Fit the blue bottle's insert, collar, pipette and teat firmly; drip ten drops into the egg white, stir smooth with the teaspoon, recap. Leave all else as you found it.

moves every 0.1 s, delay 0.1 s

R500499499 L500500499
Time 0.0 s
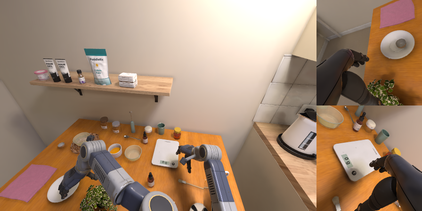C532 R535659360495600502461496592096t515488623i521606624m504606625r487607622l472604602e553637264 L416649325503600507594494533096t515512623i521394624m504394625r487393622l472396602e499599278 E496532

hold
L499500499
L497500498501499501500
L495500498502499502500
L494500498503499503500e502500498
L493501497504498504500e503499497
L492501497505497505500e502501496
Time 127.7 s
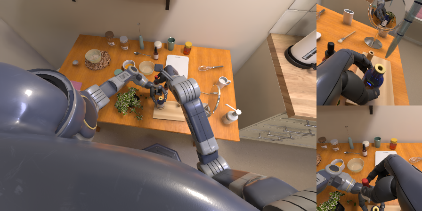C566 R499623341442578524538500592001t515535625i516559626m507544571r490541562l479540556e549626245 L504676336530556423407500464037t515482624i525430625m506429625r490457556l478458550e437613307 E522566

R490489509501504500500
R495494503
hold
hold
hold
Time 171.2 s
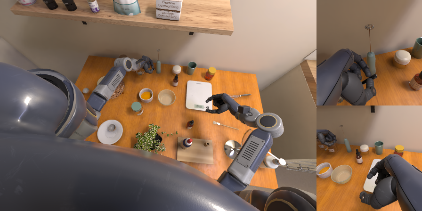C566 R560639312435575511515499599019t515523624i515571626m506543574r490540566l479539559e551629221 L490663385556583497492502400000t518464607i520446607m506455565r490458557l479459552e429620288 E522566

L454489492501492488500e500506472
L453489492501492488500e501505475
L453489491501492488500e504504479
L453489491502491488500e505503483
L453489492502491488500e507503488
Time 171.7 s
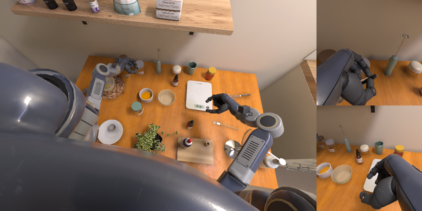C566 R560639312435575511515499599019t515523624i515571626m506543574r490540566l479539559e551629221 L463656381574567511511504401000t518464607i520446607m506455565r490458557l479459552e431624271 E522566

L453489492501492488500e512505495
L454489491501492488500e513504500
L456489491501492488500e510503503
L458489492501492489500e504501504
L464491493501493491500
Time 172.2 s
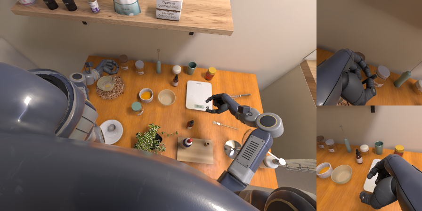C566 R560639312435575511515499599019t515523624i515571626m506543574r490540566l479539559e551629221 L440650378583550525527503404000t518464607i520446607m506455565r490458557l479459552e437626270 E522566

L470492494501494493500
L477494496501496494500
L484496497500497496500e499499505
L492498498
hold
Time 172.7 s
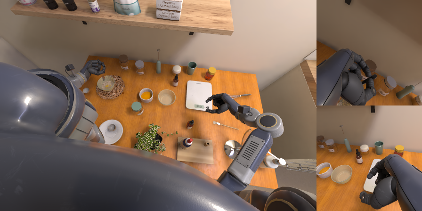C566 R561639312435575511515499599019t515523624i515571626m506543574r490540566l479539559e551629221 L425646376586538534537500407000t518464607i520446607m506455565r490458557l479459552e435625272 E522566

hold
hold
hold
L503505500
L506512501
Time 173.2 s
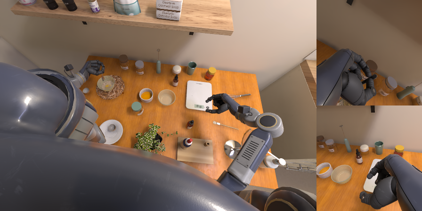C566 R561639312435575511515499599019t515523624i515571626m506543574r490540566l479539559e551629221 L424646376586538534537499407000t518464607i520446607m506455565r490458557l479459552e435625272 E522566

L505520500
L503525500
L501525502
L499522503
L500517504
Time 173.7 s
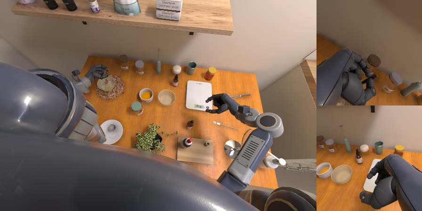C566 R560639312435575511515499599019t515523624i515571626m506543574r490540566l479539559e551629221 L426658377586538534537499407000t518464607i520446607m506455565r490458557l479459552e435625274 E522566

L498512504
L489506504
L483501502
L486499490
L495499479
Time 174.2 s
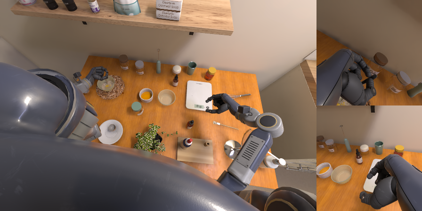C566 R560639312435575511515499599019t515523624i515571626m506543574r490540566l479539559e551629221 L422664379586538534537499407000t518464607i520446607m506455565r490458557l479459552e430623279 E522566

L507499477
L516498481
L522499490
L524499500
L520499510
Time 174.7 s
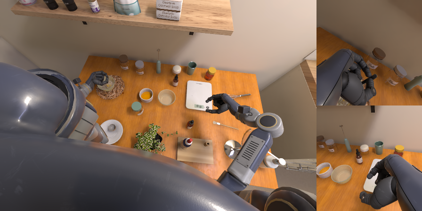C566 R561639312435575511515499599019t515523624i515571626m506543574r490540566l479539559e551629221 L426664371586538535538499407000t518464607i520446607m506455565r490458557l479459552e439626272 E522566

L514499517e494498505
L504500521e485495511
L494500521t501496497i500502499r500500501l500500501e481494516
L485499516
L479499509
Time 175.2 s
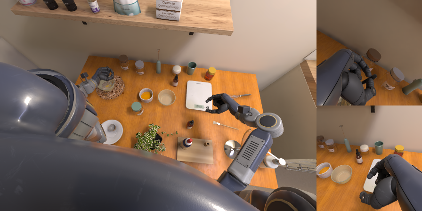C566 R560639312435575511515499599019t515523624i515571626m506543574r490540566l479539559e551629221 L431664380586538534537499407000t518464607i520446607m506455565r490458558l479459552e435625275 E522566

L478499498
L480498488
L486498480
L496499476
L507499477
